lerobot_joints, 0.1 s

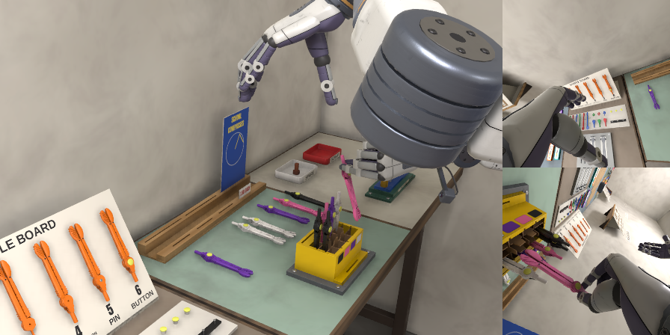R joints -37 30 9 142 26 -21 -78, 424 -274 216, 92 -34 -20, 35 94 1, 0, tips 15 38 124, 16 57 126, 7 45 63, -10 42 57, -22 41 52. L joints 102 23 -74 106 69 -101 78, 523 20 432, 0 0 -100, -100 0 0, 96, tips 15 12 123, 21 -106 124, 4 -106 125, -13 -107 122, -28 -104 102. Torso joints 761. Base. Camera 444 787 643, 15 -91 -39, -98 -18 4
{"right_j1.pos": -37.2, "right_j2.pos": 30.4, "right_j3.pos": 9.0, "right_j4.pos": 142.0, "right_j5.pos": 25.9, "right_j6.pos": -20.9, "right_j7.pos": -78.4, "right_grip.pos": 0, "right_thumb_x.pos": 15.1, "right_thumb_y.pos": 38.0, "right_thumb_z.pos": 124.5, "right_index_x.pos": 16.4, "right_index_y.pos": 57.4, "right_index_z.pos": 126.3, "right_middle_x.pos": 6.8, "right_middle_y.pos": 45.1, "right_middle_z.pos": 63.5, "right_ring_x.pos": -9.7, "right_ring_y.pos": 42.2, "right_ring_z.pos": 56.8, "right_little_x.pos": -21.8, "right_little_y.pos": 41.0, "right_little_z.pos": 51.7, "left_j1.pos": 102.0, "left_j2.pos": 22.8, "left_j3.pos": -74.4, "left_j4.pos": 105.7, "left_j5.pos": 69.2, "left_j6.pos": -100.9, "left_j7.pos": 77.8, "left_grip.pos": 100, "left_thumb_x.pos": 15.0, "left_thumb_y.pos": 12.0, "left_thumb_z.pos": 123.1, "left_index_x.pos": 21.1, "left_index_y.pos": -105.6, "left_index_z.pos": 124.2, "left_middle_x.pos": 4.0, "left_middle_y.pos": -106.2, "left_middle_z.pos": 125.3, "left_ring_x.pos": -12.6, "left_ring_y.pos": -106.9, "left_ring_z.pos": 121.5, "left_little_x.pos": -28.2, "left_little_y.pos": -104.3, "left_little_z.pos": 102.2, "t1.pos": 760.9, "forward.pos": 0.0, "left.pos": 0.0, "turn_left.pos": 0.0}

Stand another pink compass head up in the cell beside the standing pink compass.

{"right_j1.pos": -36.6, "right_j2.pos": 24.0, "right_j3.pos": -0.1, "right_j4.pos": 137.6, "right_j5.pos": 16.3, "right_j6.pos": -7.5, "right_j7.pos": -86.3, "right_grip.pos": 0, "right_thumb_x.pos": 15.9, "right_thumb_y.pos": 47.8, "right_thumb_z.pos": 121.7, "right_index_x.pos": 17.8, "right_index_y.pos": 47.2, "right_index_z.pos": 123.1, "right_middle_x.pos": 6.8, "right_middle_y.pos": 45.2, "right_middle_z.pos": 63.5, "right_ring_x.pos": -9.8, "right_ring_y.pos": 42.0, "right_ring_z.pos": 56.5, "right_little_x.pos": -21.5, "right_little_y.pos": 41.0, "right_little_z.pos": 51.6, "left_j1.pos": 102.1, "left_j2.pos": 22.8, "left_j3.pos": -74.4, "left_j4.pos": 105.7, "left_j5.pos": 69.1, "left_j6.pos": -100.9, "left_j7.pos": 77.8, "left_grip.pos": 100, "left_thumb_x.pos": 15.0, "left_thumb_y.pos": 11.9, "left_thumb_z.pos": 123.1, "left_index_x.pos": 21.1, "left_index_y.pos": -105.6, "left_index_z.pos": 124.2, "left_middle_x.pos": 4.0, "left_middle_y.pos": -106.2, "left_middle_z.pos": 125.3, "left_ring_x.pos": -12.6, "left_ring_y.pos": -106.9, "left_ring_z.pos": 121.5, "left_little_x.pos": -28.2, "left_little_y.pos": -104.3, "left_little_z.pos": 102.2, "t1.pos": 761.0, "forward.pos": 0.1, "left.pos": 0.2, "turn_left.pos": 0.0}
